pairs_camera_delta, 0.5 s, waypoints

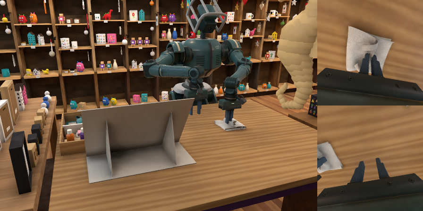R 187 34 1307, 1 94 34, -96 11 -27, 33. L 377 83 1364, 0 95 30, -95 9 -28, 8. Base. Camera 560, -1 -94 -33

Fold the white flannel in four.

R: position x=+0 y=+0 z=+0 | L: position x=-1 y=+0 z=+0 grip=+14 | base forward=+0 left=+0 turn_left=+0.0
